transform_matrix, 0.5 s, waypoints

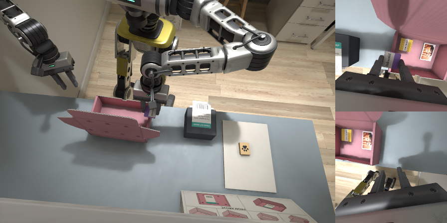R 404 -132 955, 20 23 -95, 52 -85 -9, 33. L 401 193 951, 24 4 -97, 14 -99 -1, 41. Base. Camera 657 304 1586, -39 -7 -92, -30 95 5
right matrix: 0.830 0.522 0.197 0.404 0.480 -0.848 0.225 -0.132 0.284 -0.093 -0.954 0.955; gripper: 0.033
left matrix: 0.961 0.142 0.239 0.401 0.137 -0.990 0.041 0.193 0.242 -0.007 -0.970 0.951; gripper: 0.041
base: 0.000 0.000 0.000

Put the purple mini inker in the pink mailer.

right matrix: 0.830 0.522 0.197 0.404 0.480 -0.848 0.226 -0.131 0.285 -0.093 -0.954 0.955
left matrix: 0.956 0.175 0.236 0.408 0.170 -0.984 0.042 0.072 0.239 0.000 -0.971 0.931; gripper: 0.039
